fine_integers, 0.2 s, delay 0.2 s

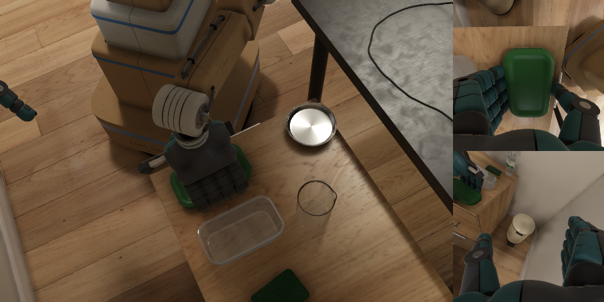R 613 -20 236, 56 62 -55, 83 -38 41, 156, tips 0 -96 181, 43 93 184, 14 93 184, -14 93 184, -43 93 184. L 490 362 28, -3 5 -100, -71 -71 -1, 91, tips 0 60 180, 43 -57 184, 14 -57 184, -14 -57 184, -43 -57 184. Camera 831 602 934, -39 -22 -89, -33 94 -9
61286,-1971,23603,-20560,-16444,-14014,15640,0,-9583,18063,4273,9287,18367,1424,9287,18367,-1424,9287,18367,-4273,9287,18367,49014,36190,2810,-28728,11905,768,9129,0,6025,18010,4273,-5684,18358,1425,-5685,18358,-1425,-5684,18358,-4273,-5684,18358

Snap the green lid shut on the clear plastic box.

61287,-1968,23615,-20548,-16439,-14035,15640,0,-9581,18064,4273,9284,18368,1424,9284,18368,-1424,9284,18368,-4273,9284,18368,49314,36630,6775,-27883,11480,-1093,7676,0,2989,17648,4273,-4175,18261,1424,-4175,18261,-1424,-4175,18261,-4273,-4175,18261
